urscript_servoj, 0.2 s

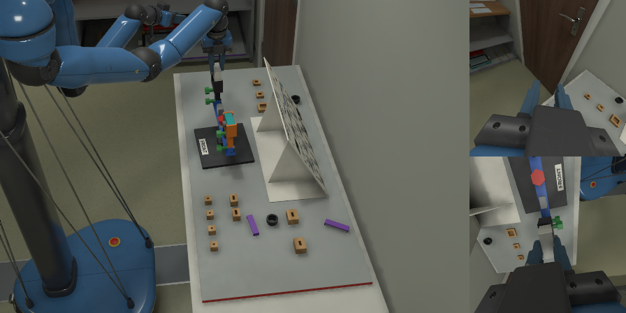R joints -44 54 50 1 -103 131, 530 222 271, -1 3 -100, -100 -5 1, 23. L joints 43 -10 127 0 -54 0, 423 531 284, 65 61 -45, 68 -73 0, 30. Torso joints 751. Base. Camera 378 -1317 1348, 10 71 -70, 99 -13 0
servoj([-0.7663, 0.9426, 0.8697, 0.0239, -1.8059, 2.2891]) # right
rq_move(192) # right
servoj([0.7483, -0.1758, 2.2153, -0.0013, -0.9395, 0.0010]) # left
rq_move(172) # left
set_torso([0.751])
set_base([0.000, 0.000, 0.0000])

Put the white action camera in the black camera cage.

servoj([-0.7645, 0.9334, 0.8328, 0.0271, -1.7584, 2.2868]) # right
rq_move(222) # right
set_base([0.000, 0.000, 0.0004])
